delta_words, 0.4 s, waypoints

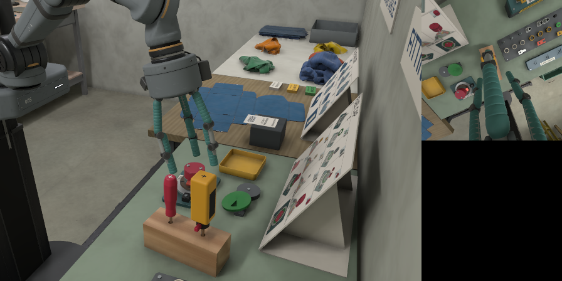R -22 384 641, 24 96 -17, -5 -16 -99, 78. Base. Camera 646, 1 47 88, 100 -3 0

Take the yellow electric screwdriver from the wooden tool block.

R right 10 up 2 near 4 tipnear 1 tipright 1 B500500500
